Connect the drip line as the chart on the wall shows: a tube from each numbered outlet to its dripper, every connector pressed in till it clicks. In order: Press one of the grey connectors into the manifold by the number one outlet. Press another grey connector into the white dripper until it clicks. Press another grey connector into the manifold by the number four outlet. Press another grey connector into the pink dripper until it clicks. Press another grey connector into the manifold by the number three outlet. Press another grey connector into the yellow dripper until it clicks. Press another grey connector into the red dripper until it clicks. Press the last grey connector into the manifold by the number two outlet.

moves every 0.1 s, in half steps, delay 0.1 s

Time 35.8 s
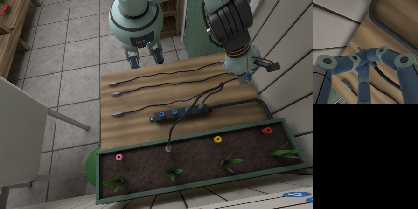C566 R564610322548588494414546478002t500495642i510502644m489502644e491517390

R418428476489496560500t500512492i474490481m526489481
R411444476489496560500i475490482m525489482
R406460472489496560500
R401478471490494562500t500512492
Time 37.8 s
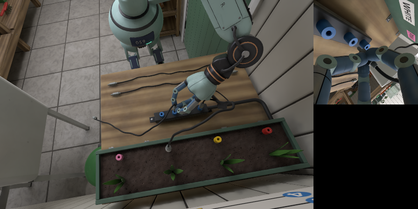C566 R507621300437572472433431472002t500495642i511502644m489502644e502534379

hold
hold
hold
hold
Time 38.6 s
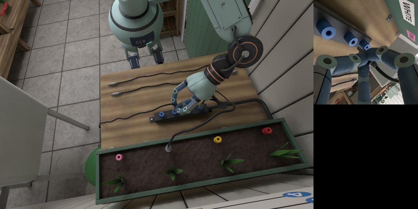C566 R507621300437572472433431472002t500495642i511502644m489502644e502534379

hold
hold
hold
hold
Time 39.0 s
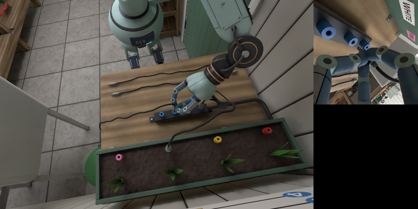C566 R507621300437572472433431472001t500495642i511502644m489502644e502534379

hold
hold
hold
hold
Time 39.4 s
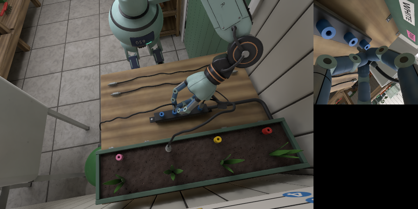C566 R507621300437572472433431472001t500495641i511502644m489502644e502534379

hold
hold
hold
hold
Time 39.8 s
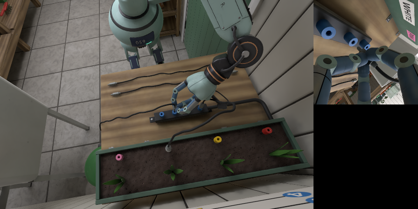C566 R507621300437572472433431472001t500495641i511502644m489502644e502534379

hold
hold
hold
hold
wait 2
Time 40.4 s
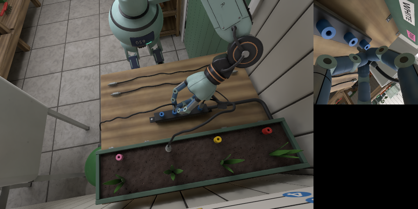C566 R507621300437572472433431472001t500495641i511502644m489502644e502534379

hold
hold
hold
hold
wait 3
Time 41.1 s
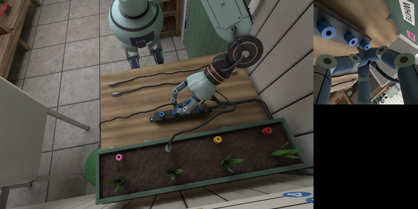C566 R507621300437572472433431472001t500495641i511502644m490502644e502534379

hold
hold
hold
hold
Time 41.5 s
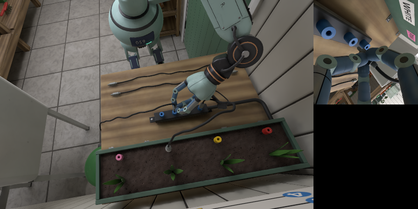C566 R507621300437572472433431472001t500495641i511502644m490502644e502534379

R500504500500500496500t500510493i477490483m524490483
R499506503496500489500t500505497i483494490m517494489
R499506503494500485500
R499504503494500485500i482494489m518494489
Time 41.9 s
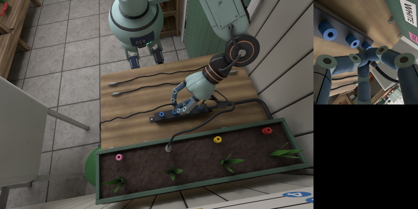C566 R507622301441575470430434474002t500495641i511502644m489502644e501532380

R500506500496500489500t500506497
R500506500498500492500
R500508500
R500510500t500505497i483494490m517494489
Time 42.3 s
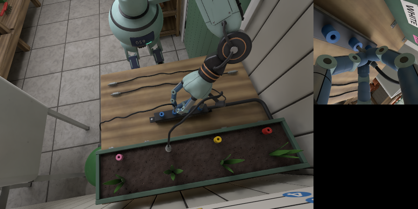C566 R507624301447578468425439475002t500495642i511502644m489502644e498529381

R500512500
R500512500t500505497i482493489m518493489
R500516500t500507496i480491487m520492487
R500520500t500509494i478489484m522490484
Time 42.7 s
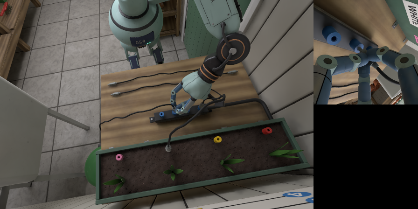C566 R507625301446578468425438476001t500496641i510504644m489503645e498530381

R502502499500500500500i477489483m524489483
hold
hold
R500500500
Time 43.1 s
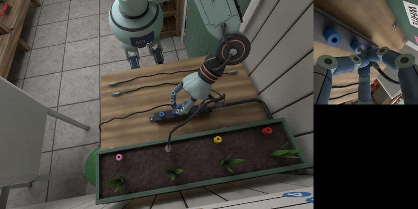C566 R507625301446578467425438476000t500497640i510504644m489503645e498530381

hold
hold
R500500500502500499500
R500498500t500508495i476488482m524489482
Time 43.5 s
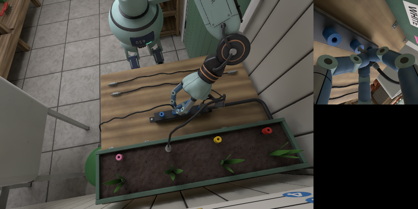C566 R507625301446578468425438476000t500497640i510504644m489503645e498530381

Rt500503498i482492488m518492488
R500498500i484493489m517493489
R500498500
Ri483493489
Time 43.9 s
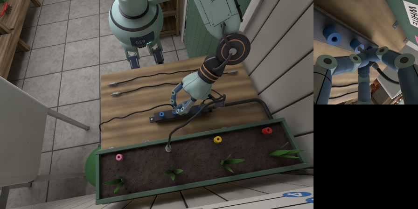C566 R507625301447578468425439475001t500497640i510503644m489503645e498529381

hold
Rt500504498m519493488
R500498500
R500492500
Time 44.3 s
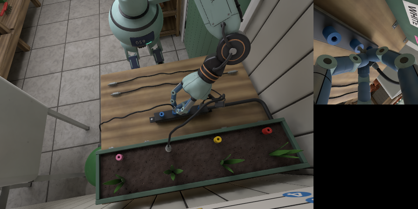C566 R507624301447578468425439475001t500496640i510503644m489502645e498529381

R500488500m518493488
R500486500
R500488500
hold
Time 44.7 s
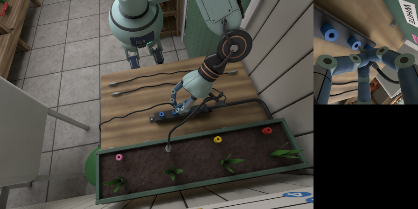C566 R507622301447578468425439475001t500496640i510503644m489502645e498528382

Rm518494489
hold
hold
hold
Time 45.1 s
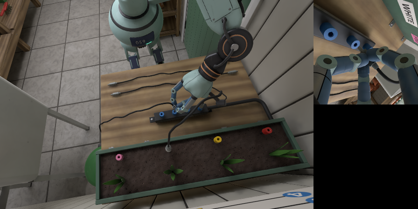C566 R507622301447578468425439475001t500496641i510503644m489502645e498528382

hold
hold
hold
hold
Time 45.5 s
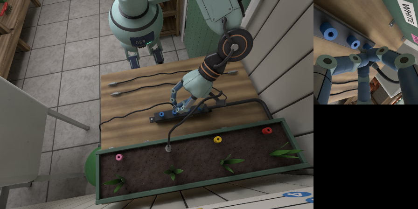C566 R507622301447578468425439475001t500496640i510503644m489502645e498528382

hold
hold
hold
hold
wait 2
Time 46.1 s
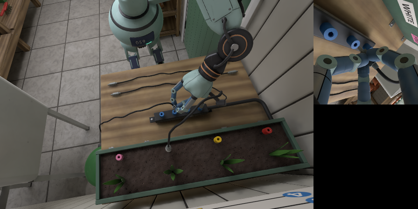C566 R507622301447578468425439475001t500496641i510503644m489502645e498528382

hold
hold
hold
hold
hold
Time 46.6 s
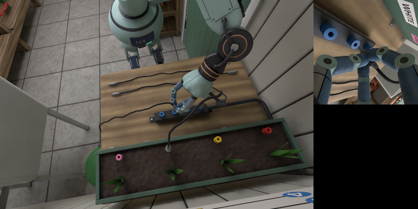C566 R507622301447578468425439475001t500496641i510503644m489502645e498528382

hold
Ri482492488m519493488
Rt500505497m519493487
Ri481492487m520493487
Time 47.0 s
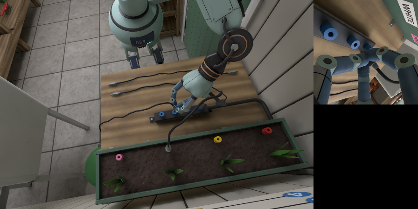C566 R507622301447578468425439475001t500496641i510503644m489502644e498528382

Rt500506497
Rt500506496i480491486m521492486
Rt500507496i479491485m521492485
Rm522491485
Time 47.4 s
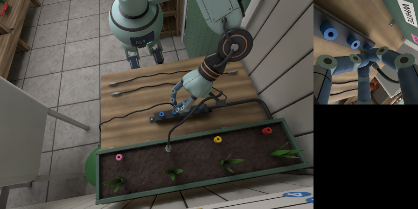C566 R507622301447578468425439475000t500497640i510503644m489502644e498528382

hold
hold
Rt500503498i484493489m517494489
hold
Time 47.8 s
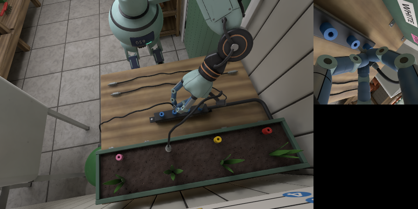C566 R507622301447578468425439475000t500497640i510503644m490502644e498528382

hold
Rt500504498i483493489m518494489
Rm518494488
Rt500505498i482493489m519494488
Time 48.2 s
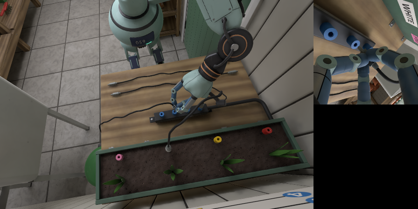C566 R507622301447578468425439475000t500496640i510503644m489502644e498528382

hold
hold
Rt500504498i483493489m518494489
Rt500503498
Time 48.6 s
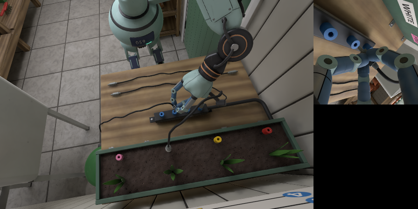C566 R507622301447578468425439475000t500497641i510503644m489502645e498528382

Ri484494490m517494490
Rm516495490
Rt500503499i485494490
R500500500501500502500
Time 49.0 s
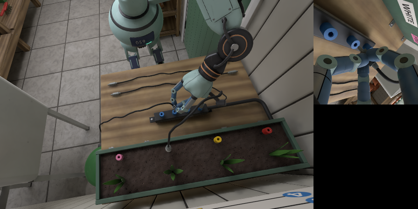C566 R507622301447578468425439475001t500497640i510503644m489502645e498528382

R503502501502500508500m517495490
R504504500504500514500
R504506500505500516500t500502499i485494491m516495490
R503506501505500516500
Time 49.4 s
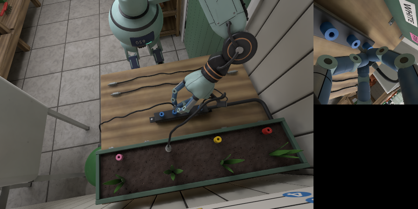C566 R507622301441575470429434474001t500497641i510503644m489502645e499531381

R501506502505500516500
R502506499505500516500m515496491
R502506499504500514500i486495491
R502506499504500514500
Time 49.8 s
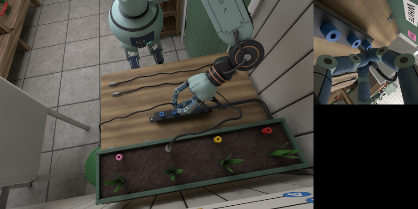C566 R507623301433569472437428472001t500496641i510503644m489502645e503536378

R503506501503500512500
R502506499502500511500
R500506500t500503498i485494490m517495489
R500508500t500504498i483493489m518494489
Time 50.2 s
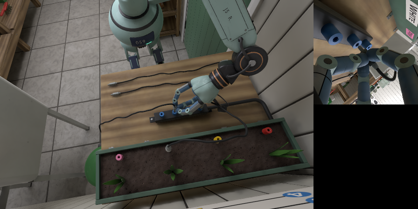C566 R508624301428564474443424470001t500496641i510503644m489502645e506541377

R498510501t500506497i481491487m520493487
R498512501t500508495i478490484m523491483
R500512500
R500514500m523491484
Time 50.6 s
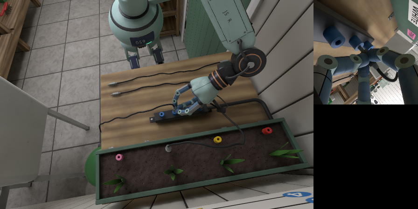C566 R508625301428564474443423471000t500498640i510504645m489502645e506542377

R500518500t500506496
R502520499m523490483
R502498499
Rm524490483
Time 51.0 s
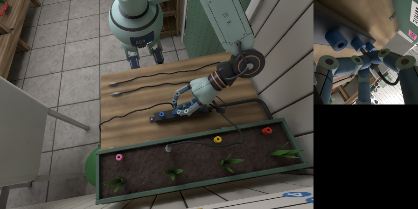C566 R507627301428564474443423471000t500500638i508507644m488503645e507543376

hold
hold
hold
hold
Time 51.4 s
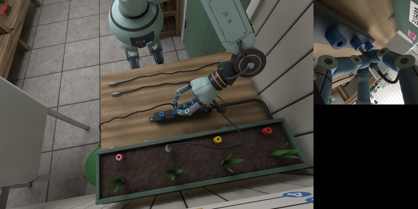C566 R508626301428564474443424470000t500499639i509505644m488501645e507542376

R500498500t500507496i477487482m526490481
R500496500
Ri477486482
Rt500504498i481488485m523492484
hold
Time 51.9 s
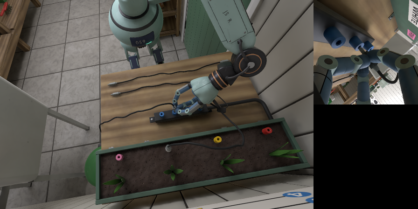C566 R508625301428564474443424470000t500499639i509505644m488501645e507542377

Ri481489486
Rt500501500i484491489m519495488
R500498500
R500492500
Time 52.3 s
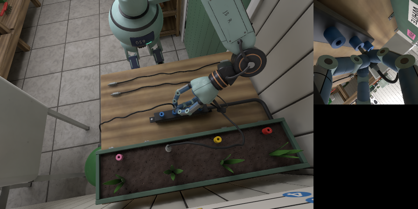C566 R508625301428564474443424470000t500499639i509505644m488501645e507542377

R500488500i485492490m518495489
R500488500
R500488500
hold
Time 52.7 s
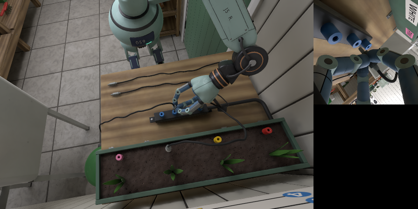C566 R508623301428564473443423470000t500498639i509505644m488501645e506541377

hold
hold
hold
hold
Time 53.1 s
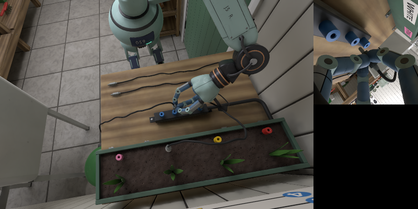C566 R508622301428564473443423470000t500498639i509505644m488501645e506540377

hold
hold
hold
hold
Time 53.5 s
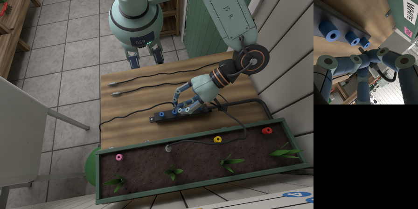C566 R508622301428564473443423470000t500498639i509505644m488501645e506540377

hold
hold
hold
hold
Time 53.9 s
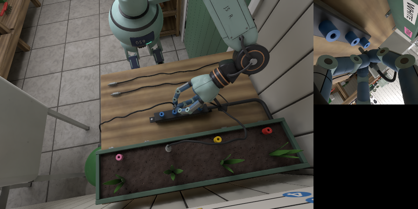C566 R508622301428564473443423470000t500498639i509505644m488501645e506540377

hold
hold
hold
hold
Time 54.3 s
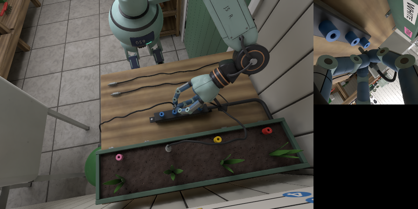C566 R508622301428564473443423470000t500498639i509505644m488501645e506540377

Rt500500501i486492491m517496490
hold
hold
hold
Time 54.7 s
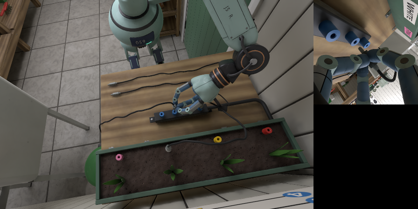C566 R508622301428564473443423470000t500498640i509505644m488501645e506540377

Ri486493491
Rm516497490
Ri487493491m516497491
hold
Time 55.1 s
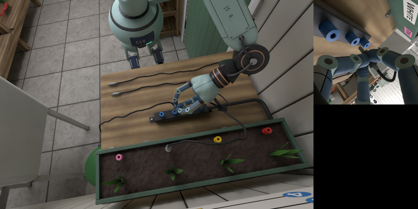C566 R508622301428564473443423470000t500498640i510505645m488501645e506540377

hold
hold
hold
hold
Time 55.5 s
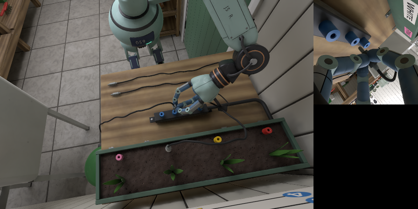C566 R508622301428564473443423470000t500498640i510505645m488501645e506540377

hold
Ri487494492m515497491
hold
hold
Rt500499500
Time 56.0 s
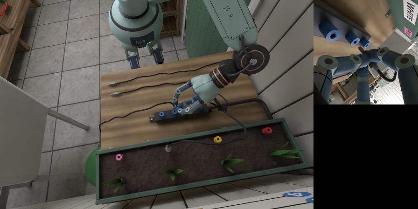C566 R508622301428564473443423470000t500498640i510505645m488501645e506540377

hold
hold
Rt500501500i486493491m517497490
Rt500502500i485492490m517496490
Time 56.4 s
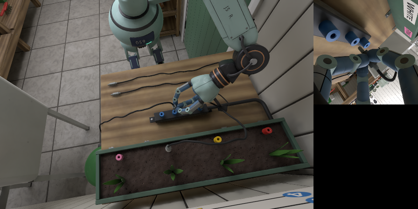C566 R508622301428564473443423470001t500497640i510504644m489500645e506540377

Rt500503499i484492489m518496489
hold
Rt500502499
hold
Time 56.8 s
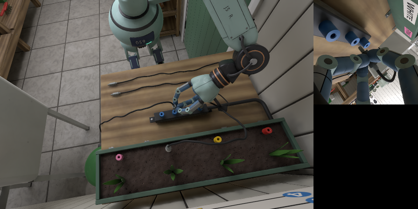C566 R508622301428564473443423470000t500498640i509505644m489500645e506540377

R500502500502500503500
R502506499503500510500m519496489
R503508498504498514500t500503499i483491488m519495488
R503508498505498516500m520495488
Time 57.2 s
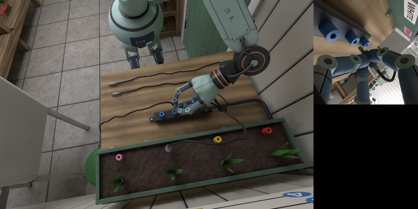C566 R508623301426562474445422469000t500498640i509505644m489500645e507542377

R502510499505500516500t500504498i482490487m520495487
R502510499505500516500i481490486m521494486
R500510500504500514500t500506496i479488484m523493484
R500510500m524493484
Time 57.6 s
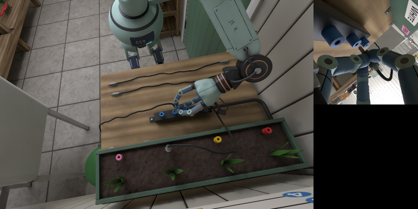C566 R508624300419554476454418466000t500498639i509505645m489500645e510549375

R500510500500498504500
R498512501t500506497i478488483m524492483
R498514501m525492482
R498516501t500507496i477487482
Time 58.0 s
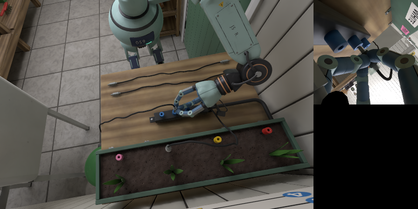C566 R508626300418552476457416466000t500499639i509505644m489500645e511552374

R498518501
R497522499t500505497i478486483
R499500498501500502500t500503498i479486484m524492483
hold
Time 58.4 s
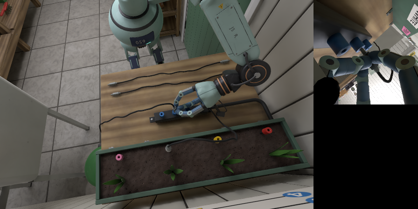C566 R508627300418552476457416466000t500502637i508508644m488500645e512553374

hold
R498502501
hold
hold
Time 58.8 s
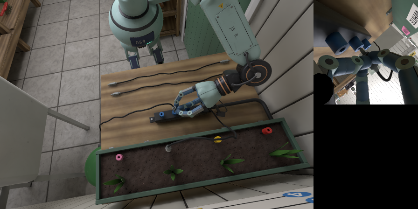C566 R508626300418552477457417466000t500501637i508507644m488499644e512552374

R498500501
hold
R498500501
Ri479485483m525493483
hold
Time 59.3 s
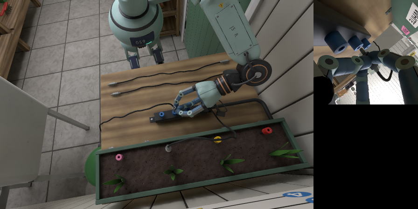C566 R508626300418552477457417466000t500501637i508507644m488499645e511552374

R498502501
hold
R498500501
R498494501
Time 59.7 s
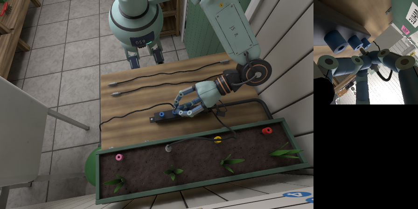C566 R508626300418552477457416466000t500501637i508507644m489499645e511552374

R500490500i480486484m524494483
R500488500
R500490500t500500502i485488489m519497488
R500494500t500498503i487490491m517498490
